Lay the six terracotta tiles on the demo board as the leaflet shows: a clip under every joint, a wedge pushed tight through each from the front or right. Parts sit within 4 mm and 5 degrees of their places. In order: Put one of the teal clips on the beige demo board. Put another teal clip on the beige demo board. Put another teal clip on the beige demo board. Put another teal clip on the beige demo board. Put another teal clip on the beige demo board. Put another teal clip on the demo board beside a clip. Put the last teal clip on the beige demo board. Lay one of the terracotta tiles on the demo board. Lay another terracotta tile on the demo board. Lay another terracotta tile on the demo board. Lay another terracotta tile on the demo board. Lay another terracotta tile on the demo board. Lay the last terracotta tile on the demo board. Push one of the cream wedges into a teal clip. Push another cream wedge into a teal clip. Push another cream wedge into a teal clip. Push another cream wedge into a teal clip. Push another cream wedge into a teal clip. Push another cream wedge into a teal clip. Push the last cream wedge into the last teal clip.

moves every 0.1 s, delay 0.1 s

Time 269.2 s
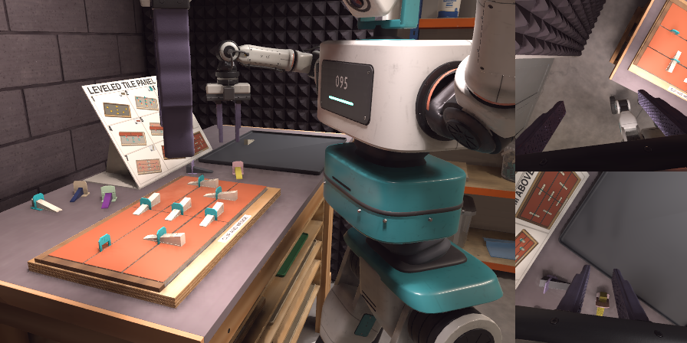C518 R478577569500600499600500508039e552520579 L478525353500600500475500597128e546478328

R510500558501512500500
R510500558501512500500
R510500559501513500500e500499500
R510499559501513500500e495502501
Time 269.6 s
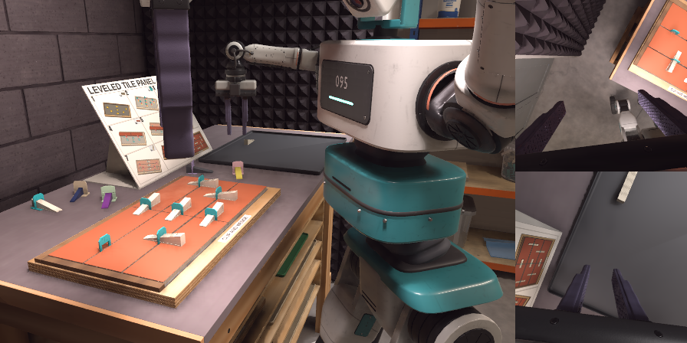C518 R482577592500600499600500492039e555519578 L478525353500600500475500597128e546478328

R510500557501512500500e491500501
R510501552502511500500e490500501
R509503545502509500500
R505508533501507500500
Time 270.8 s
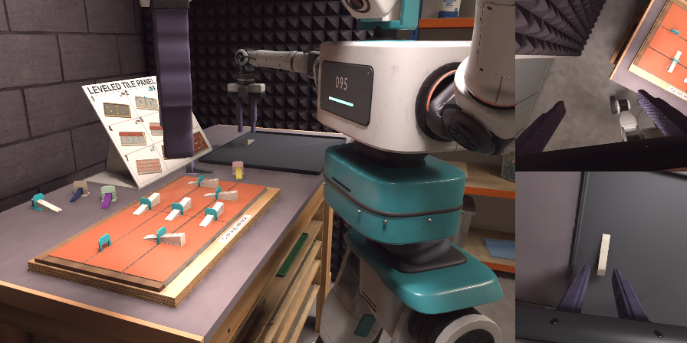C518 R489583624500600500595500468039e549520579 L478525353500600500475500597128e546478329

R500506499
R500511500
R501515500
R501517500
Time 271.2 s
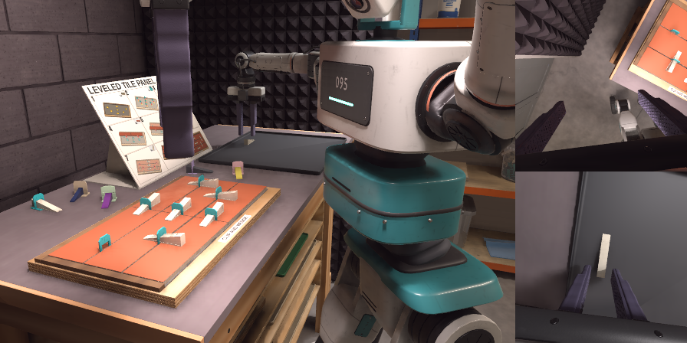C518 R489587624500600500595500468026e549520579 L478525353500600500475500597128e546478329

R500516500
R499512499
R500507500
R500503500
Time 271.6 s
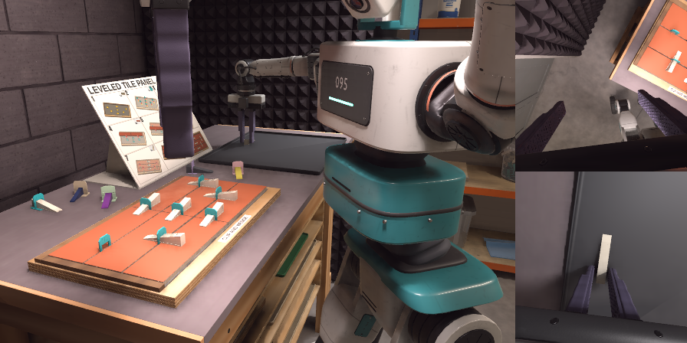C518 R489593624500600500595500468025e549521579 L478525353500600500475500597128e546478329

R500501500
hold
R500500500500499500475
hold
hold
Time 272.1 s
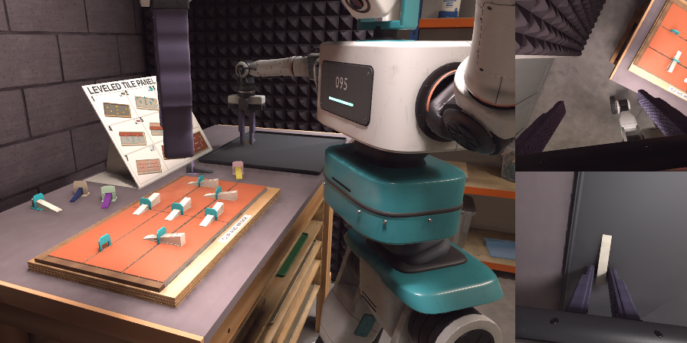C518 R489593624500600500595500469025e549521579 L478525353500600500475500597128e546478329

hold
hold
hold
R500499500
R500496500
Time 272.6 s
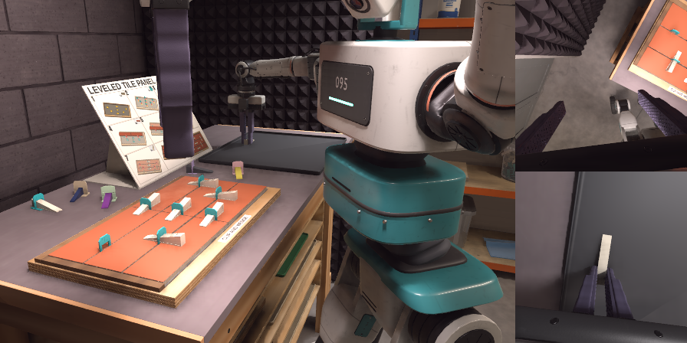C518 R489593624500600500595500469014e549521579 L478525353500600500475500597128e546478329

R500491500
R500483500
R500476500e500499500
R501473500e500501500
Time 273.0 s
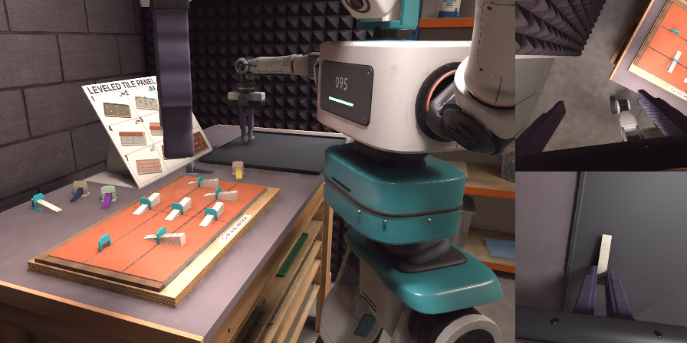C518 R489587624500600500595500469014e549520579 L478525353500600500475500597128e546478329

R500474500
R500481500
R500489500
R500495500
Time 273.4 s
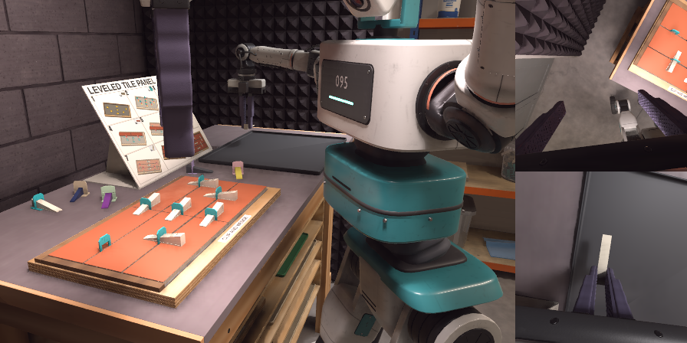C518 R489578624500600500595500469014e549519579 L478525353500600500475500597128e546478328

hold
hold
R498500495500499500500
R497500488500498500500
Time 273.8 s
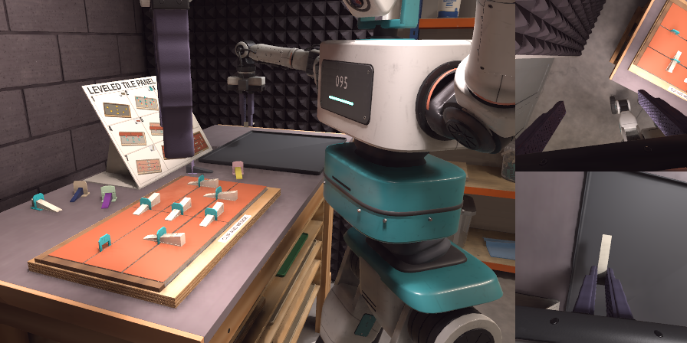C518 R489577624500600500595500469014e549519579 L478525353500600500475500597128e546478328

R496500476500496500500
R495500465500493500500
R492500454499491500500
R491500446498490500500e510502499
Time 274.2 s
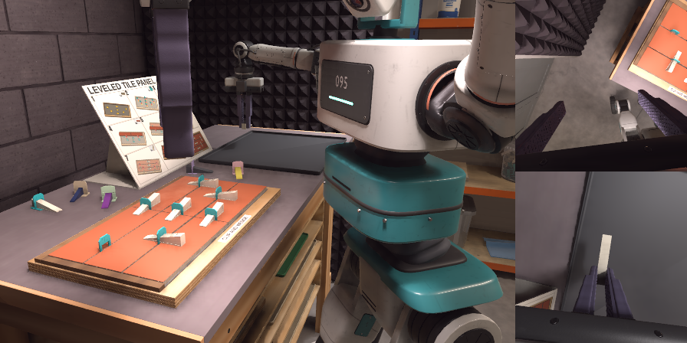C518 R487577611500600501597500477014e555518578 L478525353500600500475500597128e546478329

R490500443499489499500e507503499
R489499442499488500500e501502500
R490500441499488500500e495503501
R490500441498489500500
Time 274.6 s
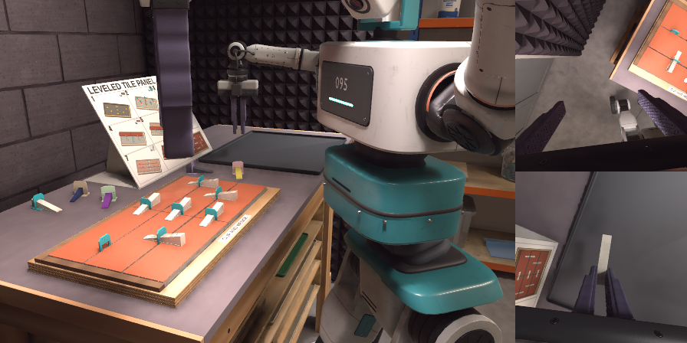C518 R483577590500600501600500492014e556519578 L478525353500600500475500597128e546478329

R489500441498489500500
R489500441499488500500
R489500442499488500500
R489500442499488500500e468505500
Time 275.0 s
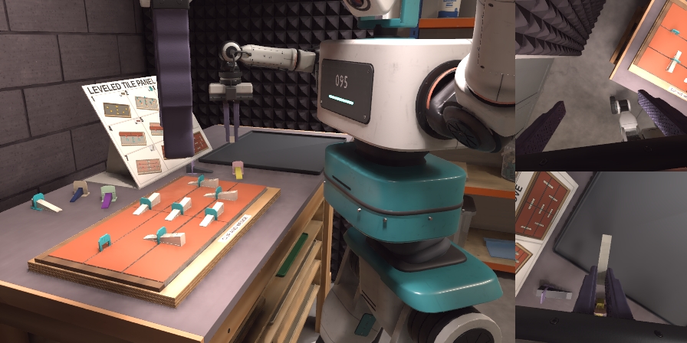C518 R478577563500600501600500510014e551520579 L478525353500600500475500597128e546477328

R489500442499488499500
R489499442499489500500
R490500442499489500500
R490500442499489500500
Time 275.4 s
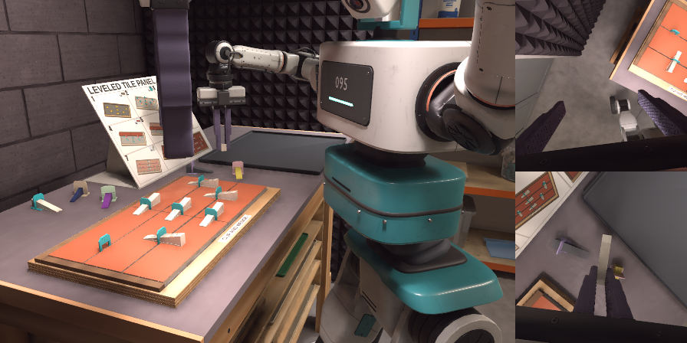C518 R473577534500600500596500529014e530522577 L478525353500600500475500597128e546478329

R490500442499489500500
R490500442499488500500
R490500442499488500500e446503474
R489500442499489500500
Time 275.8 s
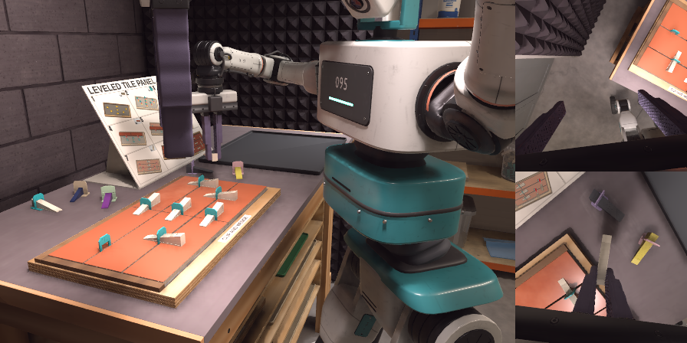C518 R469577512500600500590499544014e512524571 L478525353500600500475500597128e546478329

R489500442499489501500
R490500443499489501500
R490500443500488500500
R489500442500488500500
